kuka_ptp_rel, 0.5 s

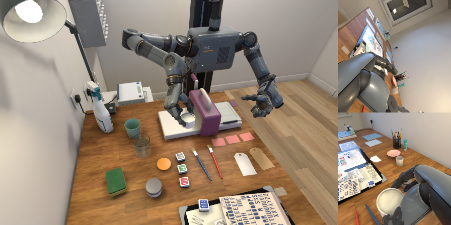R joints 73 102 -69 122 64 -53 117, 627 -338 960, 44 44 -78, 64 -77 -7, 32, tips 16 13 123, 26 79 125, 6 45 64, -13 42 57. L joints 31 27 -25 95 -103 19 -111, 619 -57 960, 11 -97 20, -98 -8 15, 51, tips 17 0 123, 28 -92 125, 6 -43 75, -13 -40 67. Torso joints 462. Camera 1111 -514 1446, -73 16 -67, 22 98 0

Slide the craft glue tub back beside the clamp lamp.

R: PTP_REL {A1 -4.73, A2 4.97, A3 -1.60, A4 -12.93, A5 18.65, A6 14.51, A7 -28.52}
R: GRIP(16.9)
L: PTP_REL {A1 -0.02, A2 0.01, A3 0.02, A4 0.07, A5 -0.06, A6 0.02, A7 0.07}
L: GRIP(51.2)
